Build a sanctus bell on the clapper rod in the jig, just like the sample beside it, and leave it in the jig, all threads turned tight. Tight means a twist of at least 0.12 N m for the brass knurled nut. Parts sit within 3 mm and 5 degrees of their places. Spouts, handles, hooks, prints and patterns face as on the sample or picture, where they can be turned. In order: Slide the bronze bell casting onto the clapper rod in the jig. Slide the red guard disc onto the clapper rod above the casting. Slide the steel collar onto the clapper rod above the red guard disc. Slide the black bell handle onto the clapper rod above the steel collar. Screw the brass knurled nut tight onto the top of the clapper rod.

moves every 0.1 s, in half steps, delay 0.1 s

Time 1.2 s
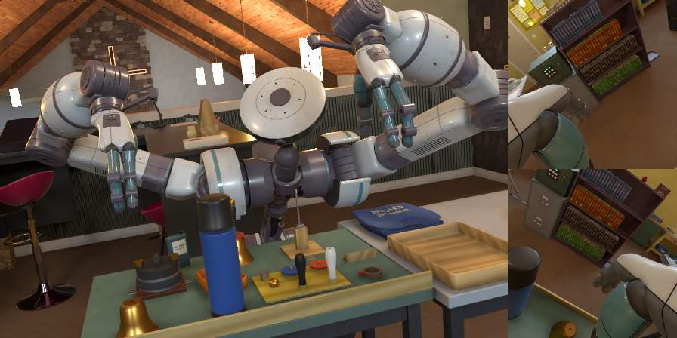C511 R430550491499600500519500402119t521486652i530630654m506630655e352530599 L554532480500600500482500598119t521514652i530370654m506370654e642532550

hold
B498502500
B493506500
B486511500
B478516500
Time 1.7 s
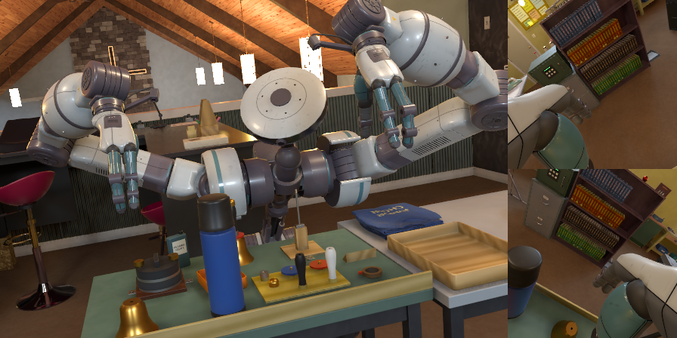C511 R431551492500600501519501402119t521486652i530630654m506630655e353530600 L555532482500600500482500598119t521514652i530370654m506370654e642532551

B471522500
B465527500
B461530500
B457533500
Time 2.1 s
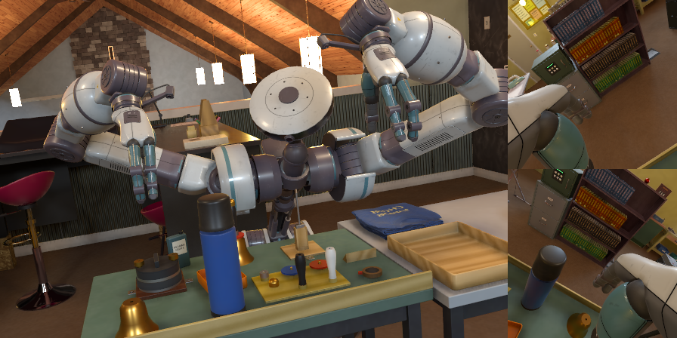C511 R438550508500600500519501402119t521486652i530630654m506630655e360530613 L562532497500600500482500598119t521514652i530370654m506370654e649532564

B455535500
B453537500
B452537500
B453536500
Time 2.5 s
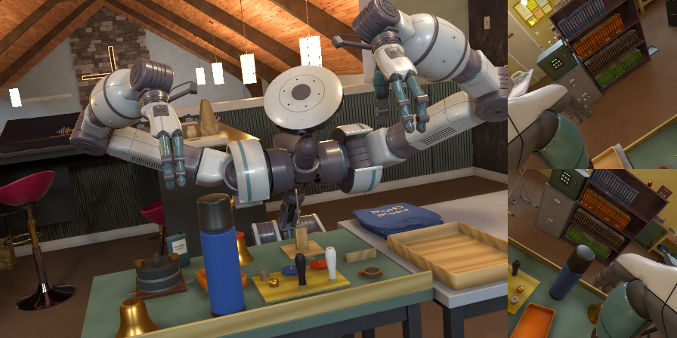C511 R450550530499600500519500402119t521486652i530630654m506630655e371530635 L574532519500600500482500598119t521514652i530370654m506370654e660532586

B456534500
B459532500
B463529500
B467525500
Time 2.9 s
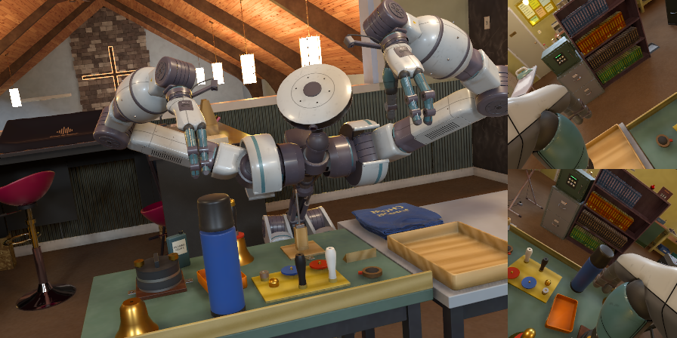C511 R461550551499600500519500402119t521486652i530630654m506630655e382530657 L585532540500600500482500598119t521514652i530370654m506370654e671532608

B473520500
B480515500
B488510500
B495505500
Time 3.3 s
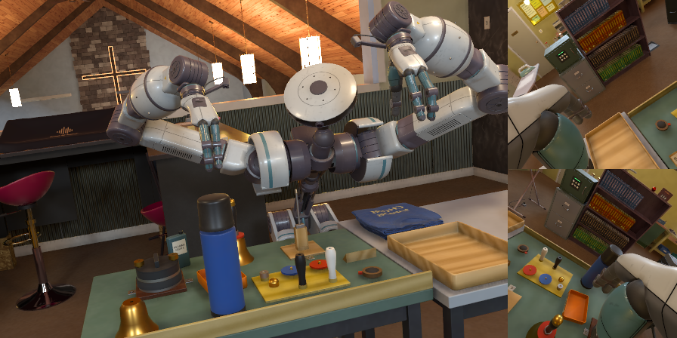C511 R467550563499600500519500402119t521486652i530630654m506630655e388530670 L591532553500600500482500598119t521514652i530370654m506370654e678532621

hold
hold
hold
hold
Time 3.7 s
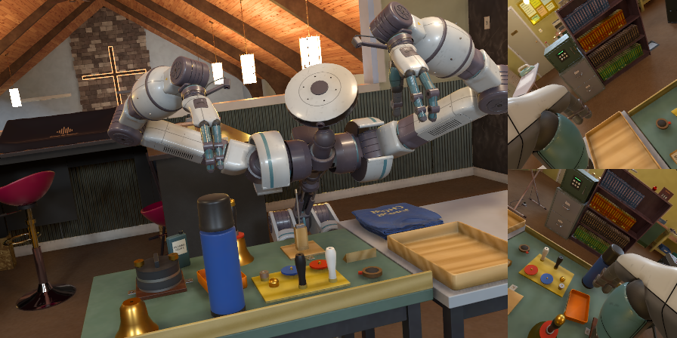C511 R467550563499600500519500402119t521486652i530630654m506630655e389530671 L591532553500600500482500598119t521514652i530370654m506370654e679532622

hold
hold
hold
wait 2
Ri502500500m501500500
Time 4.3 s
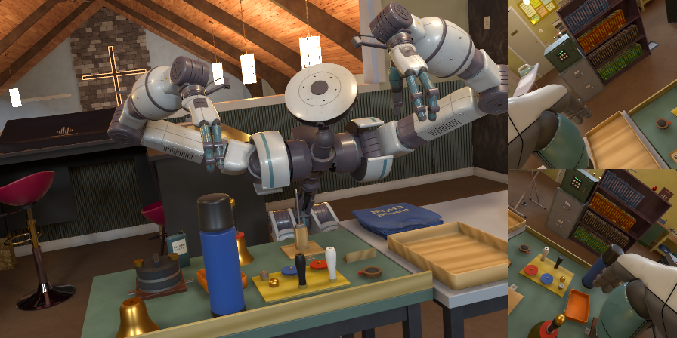C511 R467550564499600500519500402119t521486652i530630654m506630655e389530672 L591532553500600500482500598119t521514652i530370654m506370654e679532623

Ri503500500m502500500
Ri503500500m503500500
hold
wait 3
R491508481t500501500i500496501m500499500
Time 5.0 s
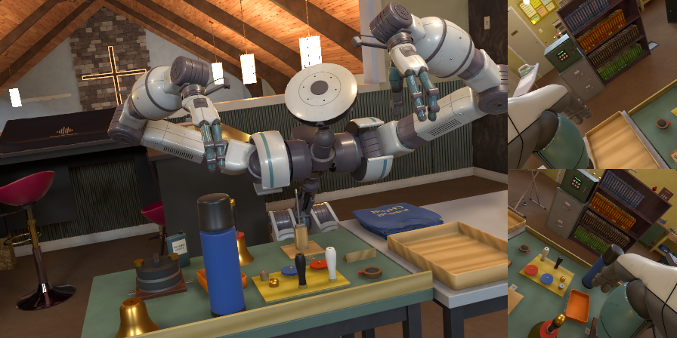C511 R467550564499600500519500402119t521486652i533629654m509630655e389530672 L591532553500600500482500598119t521514652i530370654m506370654e679532623

R480520458t500504501i500493501m500495500
R469532432t500507501i500490501m500492500
R462538415t500510501i500490500m500490500
R458542407t500511501i501490500m500489500
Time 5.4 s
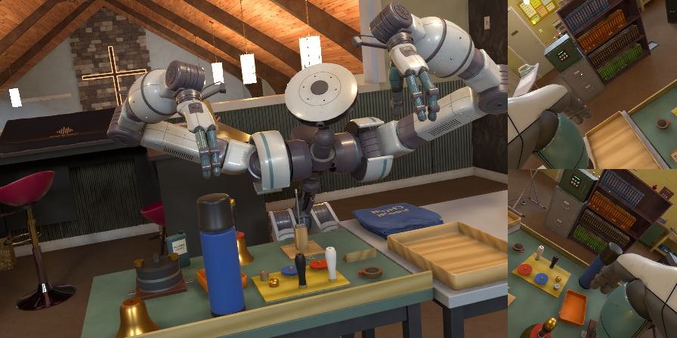C511 R463554556499600501519501402113t522490653i533622655m509626654e389530668 L591532553500600500482500598119t521514652i530370654m506370654e679532623

R456544407t500511500i501490500m500489500
R456544407t500511500i500489500m500489500
R456546405t500511500i500489500m500489500
R458546405t500511500i500490500m500489500
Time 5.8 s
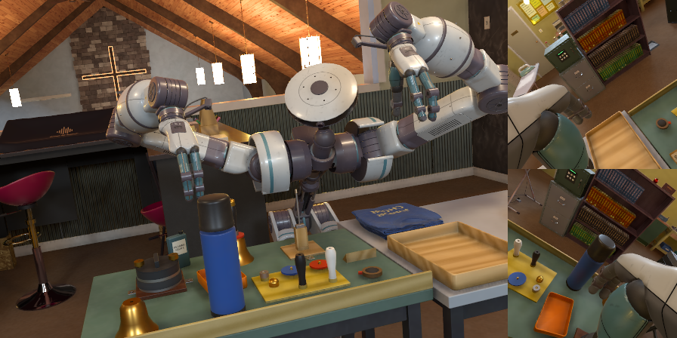C511 R454563536500600501519501402085t522504653i534608655m509612654e391530658 L591532553500600500482500598119t521514652i530370654m506370654e679532623

R458546405t500510500i500496500m500495500
R456544405t500502500i500497500m500495500
R456544405496500501500t500502500m500496500
R458546407i500498500m500498500
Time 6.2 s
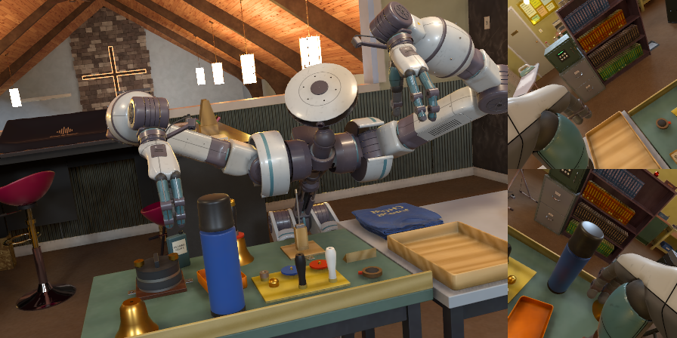C511 R444573516499600502519502402065t522515653i534600655m509602655e395529646 L591532553500600500482500598119t521514652i530370654m506370654e679532623

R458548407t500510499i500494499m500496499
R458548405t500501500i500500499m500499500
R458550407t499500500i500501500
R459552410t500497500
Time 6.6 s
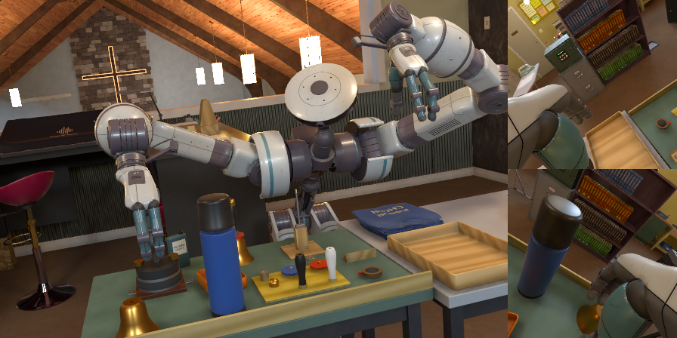C511 R435583496499600501519501402056t522520653i534595654m509598654e401529632 L591532553500600500482500598119t521514652i530370654m506370654e679532623

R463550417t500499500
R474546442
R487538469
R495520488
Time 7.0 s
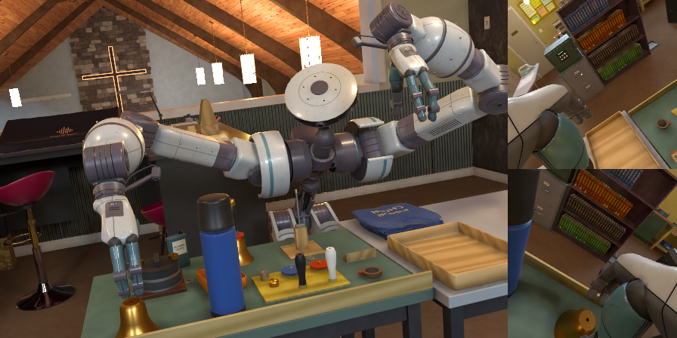C511 R427594480499600501519501402061t521517653i534598655m509599655e408533618 L591532553500600500482500598119t521514652i530370654m506370654e679532623

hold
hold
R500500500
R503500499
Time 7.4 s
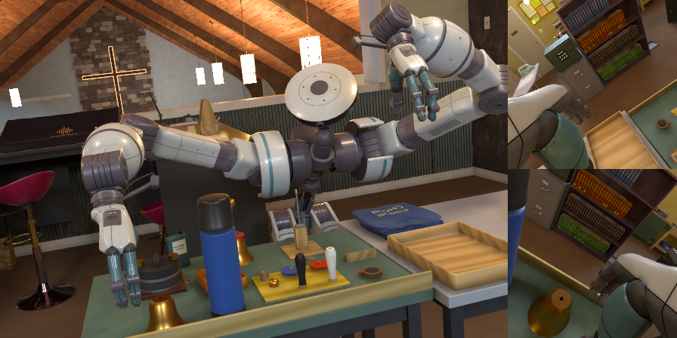C511 R426596478499600500519500402061t521517653i534598655m509599655e408535616 L591532553500600500482500598119t521514652i530370654m506370654e679532623

R516496501
R535488502
R551486503e515474498
R560488502e520470498
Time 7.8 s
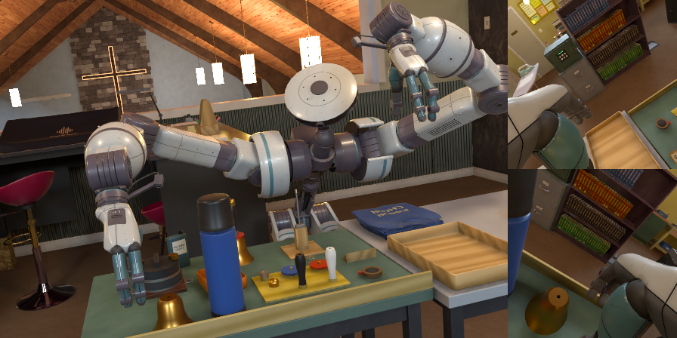C511 R430596479499600500519500402061t521517653i534598655m509599655e409533616 L591532553500600500482500598119t521514652i530370654m506370654e679532623

R547502502
R527514502500500500500
R508514500
hold
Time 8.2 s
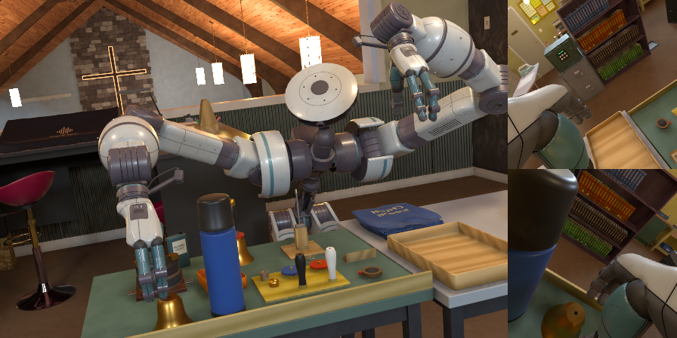C511 R440595479499600499519500402061t521517653i534598655m509599655e412529616 L592532553500600500482500598119t521514652i530370654m506370654e679532623

hold
R500498500
hold
hold
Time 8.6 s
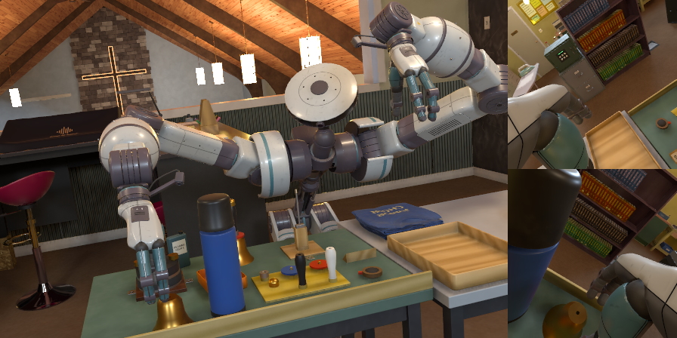C511 R440596479499600499519500402061t521517653i534598655m509599655e411529616 L591532553500600500482500598119t521514652i530370654m506370654e679532623

R512494502
R525488501
R527492502
R518504502
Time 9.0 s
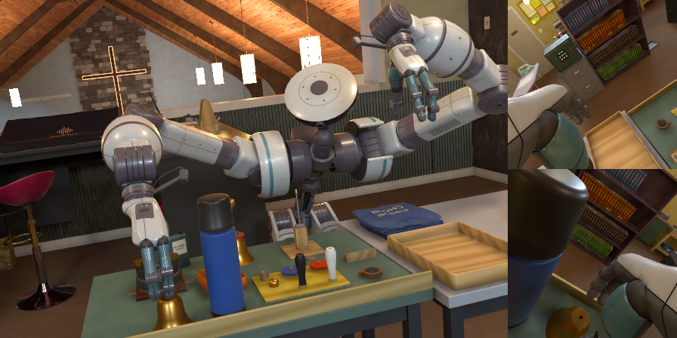C511 R443595479499600499519500402061t521517653i534598655m509599655e412528615 L591532553500600500482500598119t521514652i530370654m506370654e679532623

R508508500
hold
hold
hold
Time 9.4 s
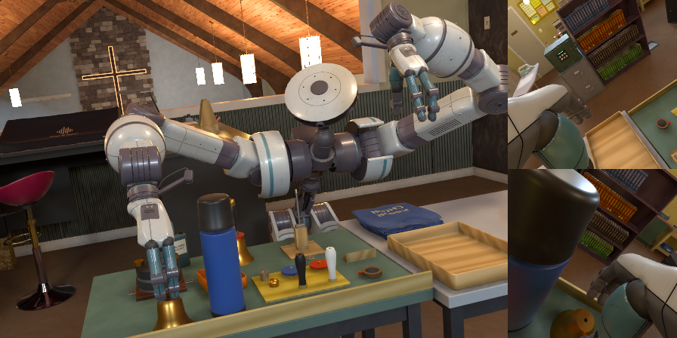C511 R445596479499600499519500402061t521517653i534598655m509599655e413527615 L591532553500600500482500598119t521514652i530370654m506370654e679532623

R502510501
R502520501
R500528500
R500526500
R500524500
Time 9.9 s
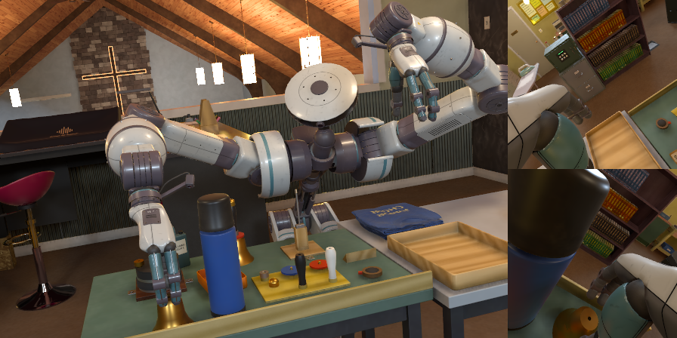C511 R445599479499600499519500402061t521517653i534598655m509599655e413528615 L591532553500600500482500598119t521514652i530370654m506370654e679532623

R500518500
R500510500
R500504500498500499500
hold
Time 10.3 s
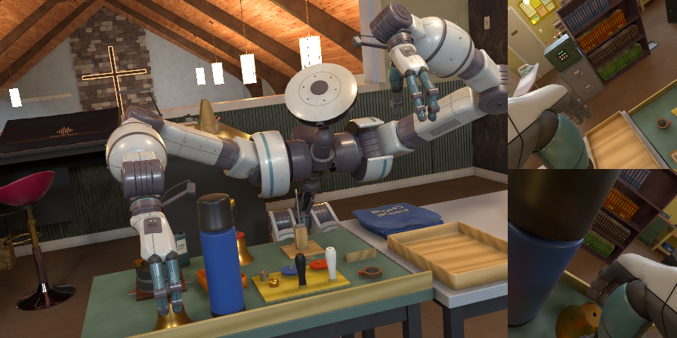C511 R445603479499600500519500402061t521517653i534598655m509599655e412530614 L591532553500600500482500598119t521514652i530370654m506370654e679532623

Rt500504500i500496500m500496500
Rt500505500i500495500m500495500
Rt500505500i500495500m500495500
Rt500504500i500495500m500495500
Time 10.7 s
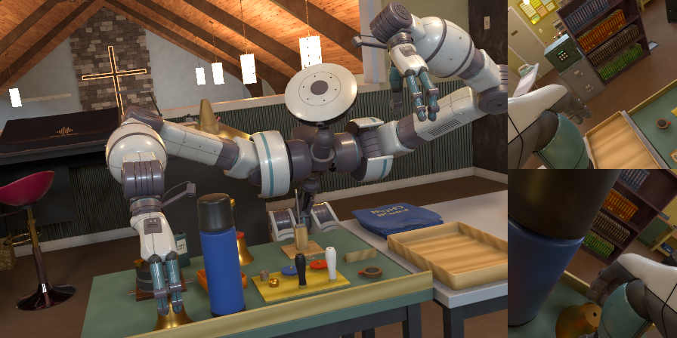C511 R445603479499600499519499402055t521520653i534595655m509596655e412530615 L591532553500600500482500598119t521514652i530370654m506370654e679532623

Rt500504500i500495500m500495500
Rt500504500i500495500m500495500
Rt500504500i500495500m501500500
Rt500504500i500494500
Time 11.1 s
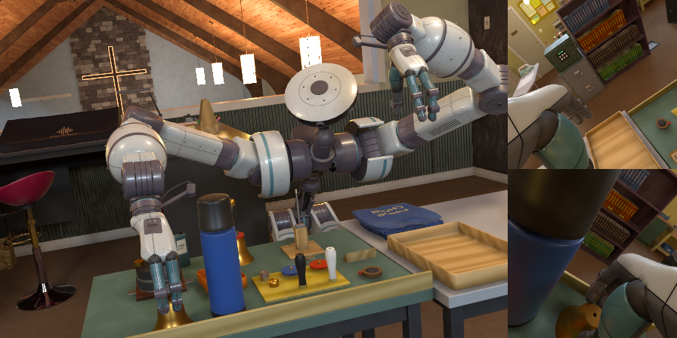C511 R445603479499600499519499402045t522525653i534589655m509590655e412530615 L591532553500600500482500598119t521514652i530370654m506370654e679532623

Rt500506499i500497499m500496499
Rt501519496i499491498m499489497
Rt503531491i498485496m499484495
Rt503534490i498483496m499484495
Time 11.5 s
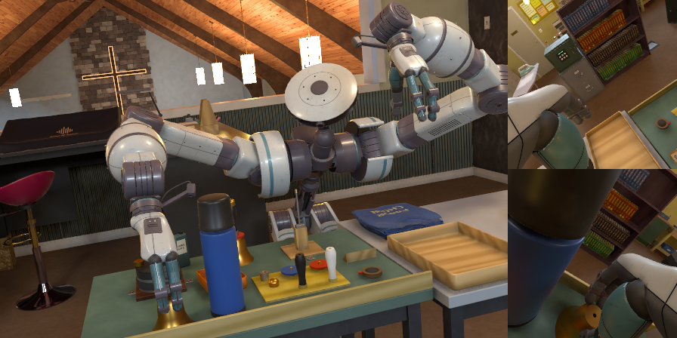C511 R445603479499600499519499402041t521526653i534587655m509589654e412530615 L591532553500600500482500598119t521514652i530370654m506370654e679532623

Rt503535489i498482495m499482494
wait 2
Ri497482495
hold
R500494500
R499486502
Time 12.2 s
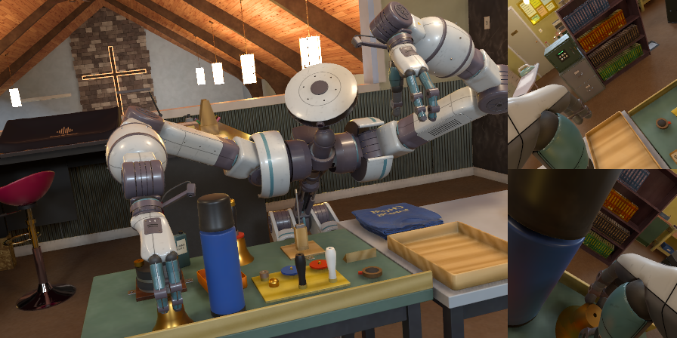C511 R445603479499600499519499402039t521528653i534587655m508589654e412530614 L591532553500600500482500598119t521514652i530370654m506370654e679532623

R499472510500498500500
R497458524500496500500
R495444544500492500500
R492432567500486500500e461496559
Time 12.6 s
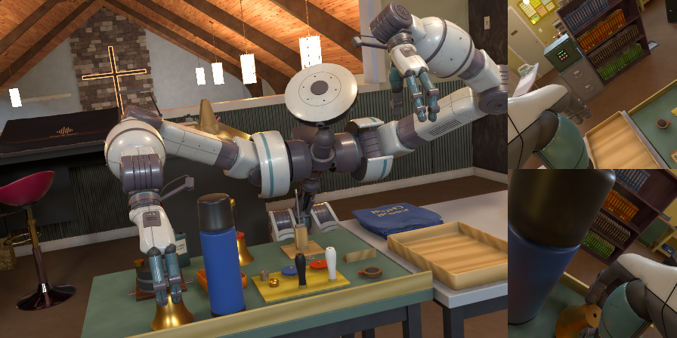C511 R445599481499600499521499402039t521528653i534586655m508589654e410529617 L591532553500600500482500598119t521514652i530370654m506370654e679532623

R494426580500482500500e453502569
R502426587500480500500e454510567
R514430588502478501500e460514561
R529436589503476499500e467516553
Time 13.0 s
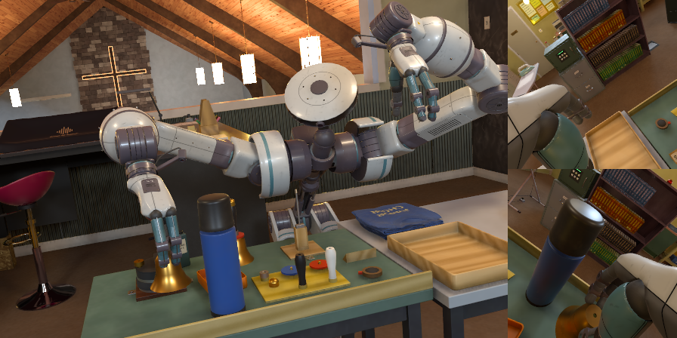C511 R444584497499600498532498405039t521528653i534586655m508589654e401530631 L591532553500600500482500598119t521514652i530370654m506370654e679532623

R542440586503476499500
R555448584503476499500
R567454580502474501500
R575460574502474501500
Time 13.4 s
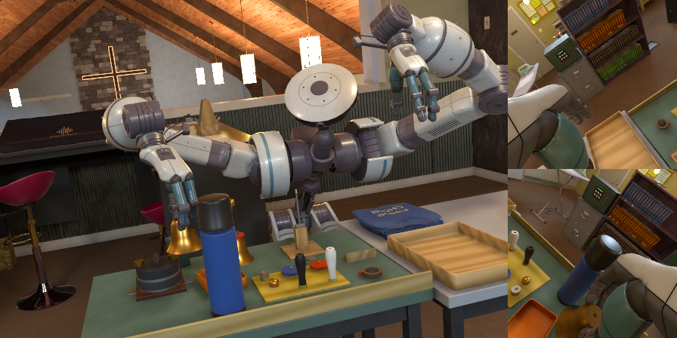C511 R453572515500600498548498412039t521528653i534586655m508589654e395533642 L591532553500600500482500598119t521514652i530370654m506370654e679532623

R583464570503474499500
R586470567503474499500
R589474565503474499500
R592474562503474499500
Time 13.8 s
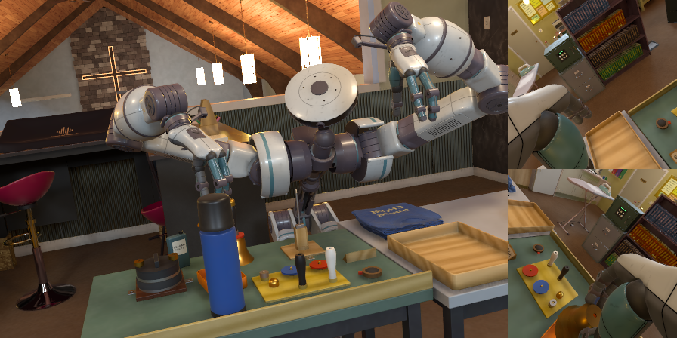C511 R470565530500600498564499423039t521528653i534586655m508589654e394533645 L591532553500600500482500598119t521514652i530370654m506370654e679532622

R594476561503476499500
R597480559503478499500
R595480557503480499500
R594482554503482499500
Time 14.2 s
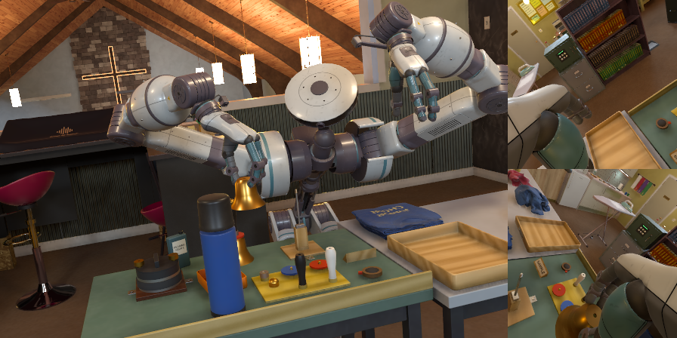C511 R490560543500600498576499435039t521528653i534586655m508589654e397527644 L591532553500600500482500598119t521514652i530370654m506370654e679532622

R582484545501484498500
R561488534501488498500
R538494520
hold
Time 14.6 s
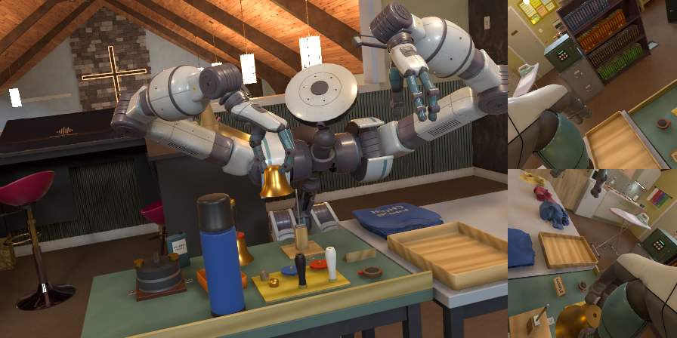C511 R507557552500600499583500444039t521528653i534586655m508589654e402520642 L591532553500600500482500598119t521514652i530370654m506370654e679532622

R504498501
hold
hold
R515498519
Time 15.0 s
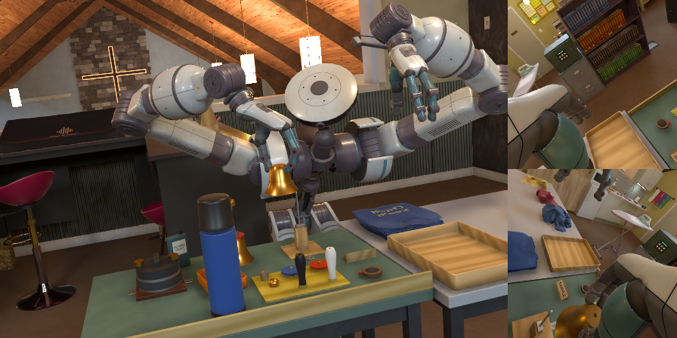C511 R508557553500600499583499445039t521528653i534586655m508589654e403519641 L591532553500600500482500598119t521514652i530370654m506370654e679532622

R530502537e505482512
R543518551499498502500
R545536552
R530556537
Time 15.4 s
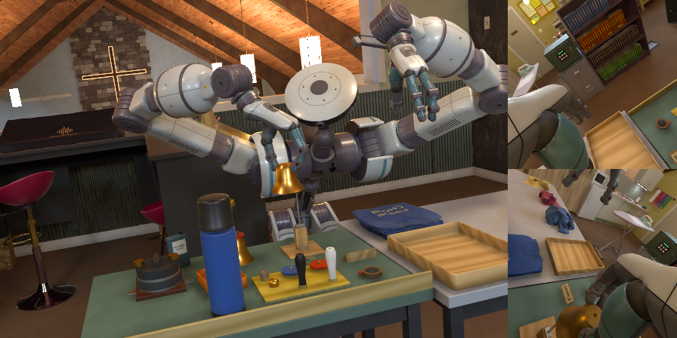C511 R514559559500600499584499445039t521528653i534586655m508589654e403517643 L591532553500600500482500598119t521514652i530370654m506370654e679531623

R512562514t502534490i498481495m500483495
R501556503
R499542502
R499528502
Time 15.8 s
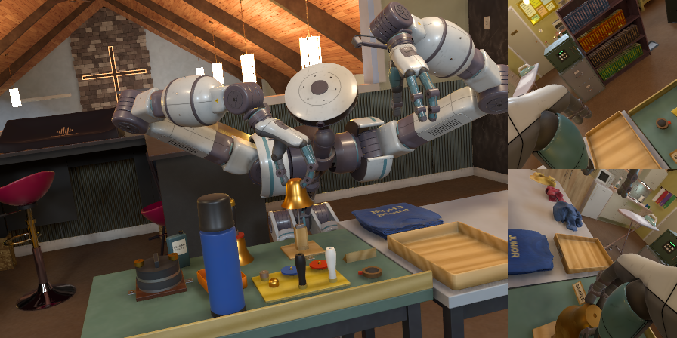C511 R518571564500600499584500445039t521528653i534586655m508589655e402518642 L591532553500600500482500598119t521514652i530370654m506370654e679532623

R501524503
R500532500
R500544500
R500556500
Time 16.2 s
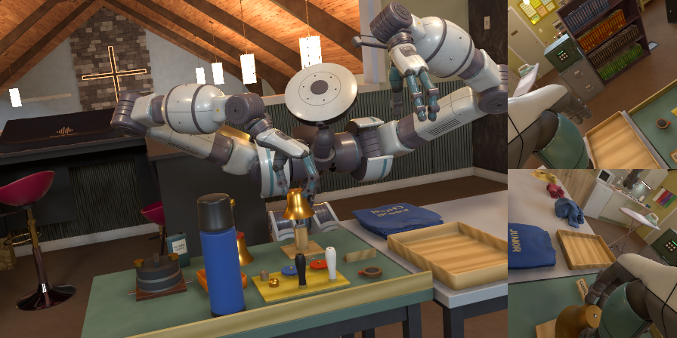C511 R518578564500600499584500446039t520528653i534586655m509588655e402521641 L591532553500600500482500598119t521514652i530370654m506370654e679532623

R500562500
R500566500
R499562502
R499546502
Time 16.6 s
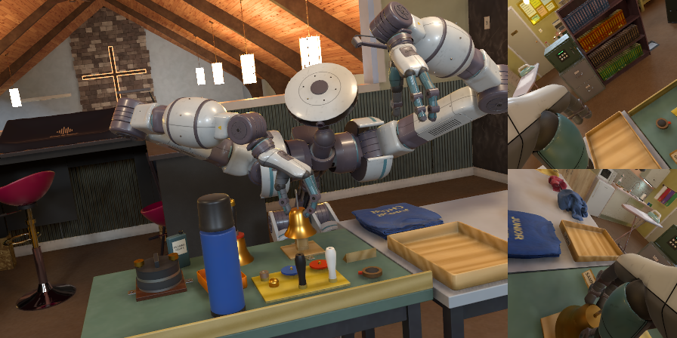C511 R518592564500600500584500446039t520528653i534586655m509588655e401524639 L591532553500600500482500598119t521514652i530370654m506370654e679532623

R501532503t503527493i498487497m500487496
R500516500t501509498i499495499m500495499
Rt500499500i500501500m500501500
hold
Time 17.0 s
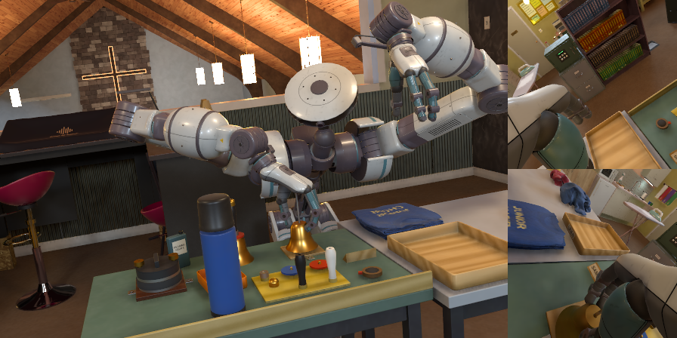C511 R518599565500600499584500446040t520527653i534586655m509589655e400525637 L591532553500600500482500598119t521514652i530370654m506370654e679532623

Ri500501500m500501500
Rt500500499i500501500m500501500
Rt500498500i500503500m500503500
Rt500494500i500507500m500507500
Rt501492500i500509499m500509499
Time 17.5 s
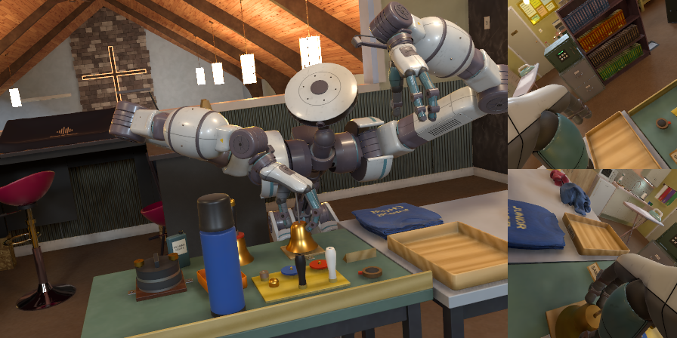C511 R518599565500600499584500446046t520524653i534590655m509592655e400526637 L591532553500600500482500598119t521514652i530370654m506370654e679532623

Ri500508500
Rt501497500m500502500
Ri499501500m500499500
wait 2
R500482500t500503500i500498500m500497500
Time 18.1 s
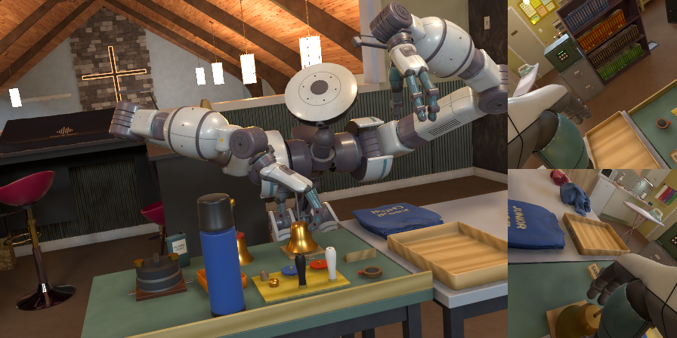C511 R518599565500600499584500446061t521517653i533598654m509599654e400525637 L591532553500600500482500598119t521514652i530370654m506370654e679532623

R502464494t500506500m500498500
R508458469500498500500t500502500i500499500m500499500
R512466441500496500500t500503500i500498500m500498500
R517484417500494500500t500499500i500499500m500499500
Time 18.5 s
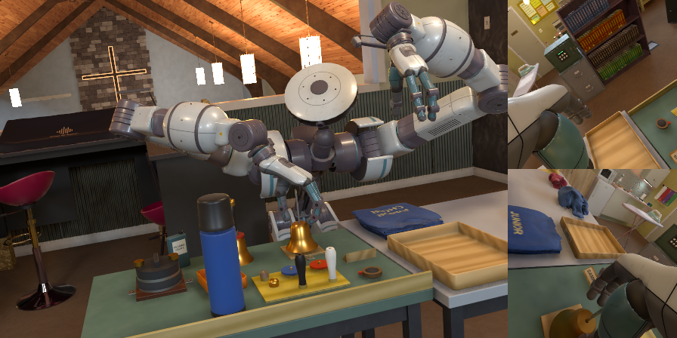C511 R519593562500600499584499446055t521521653i533596654m509597654e402524637 L591532553500600500482500598119t521514652i530370654m506370654e679532623

R518504407500494500500
R519522405500492500500t500499500
R517534411500492500500
R514546421498494499500
